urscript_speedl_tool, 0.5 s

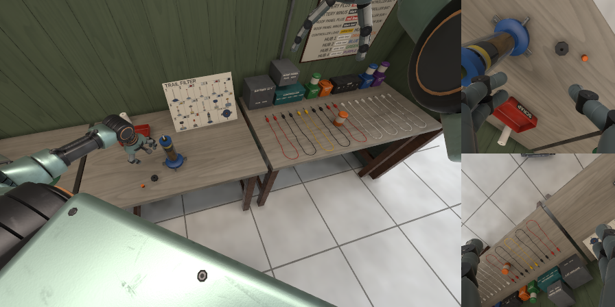R 229 195 448, 0 100 0, -93 0 37, 126, tips 0 -75 146, 12 74 147, -12 74 147. L -384 653 468, -7 97 25, -52 18 -83, 71, tips 0 45 146, 12 -43 147, -12 -43 147. Base. Camera 865, 0 81 58, 100 0 0

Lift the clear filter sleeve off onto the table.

speedl(in_tool([0.000, 0.000, 0.000, 0.00, 0.00, 0.00]), a=5) # right
rq_move(0) # right
set_thumb([0.000, 0.000, 0.000]) # right
set_index([0.000, 0.000, 0.000]) # right
set_middle([0.000, 0.000, 0.000]) # right
speedl(in_tool([0.027, -0.110, -0.036, 0.10, -0.12, 0.70]), a=5) # left
rq_move(111) # left
set_thumb([0.000, 0.000, 0.000]) # left
set_index([0.000, 0.000, 0.000]) # left
set_middle([0.000, 0.000, 0.000]) # left
set_base([0.000, 0.000, 0.000])
